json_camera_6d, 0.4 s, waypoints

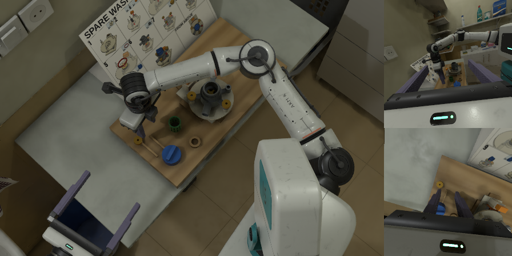R -133 -5 1492, 2 36 93, 50 -81 30, 44. L -188 149 1195, 52 -77 36, 85 52 -12, 128. Camera 1493, -2 -36 -93
{"right": {"position": [-0.133, -0.005, 1.492], "rotation": [-0.866, -0.459, 0.199, 0.500, -0.813, 0.300], "gripper": 0.044}, "left": {"position": [-0.188, 0.149, 1.195], "rotation": [0.094, -0.364, -0.926, 0.847, 0.518, -0.118], "gripper": 0.128}}

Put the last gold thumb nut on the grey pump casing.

{"right": {"position": [-0.163, 0.019, 1.501], "rotation": [-0.989, -0.128, 0.069, 0.144, -0.926, 0.349], "gripper": 0.044}, "left": {"position": [-0.188, 0.149, 1.195], "rotation": [0.094, -0.364, -0.927, 0.847, 0.519, -0.118], "gripper": 0.128}}
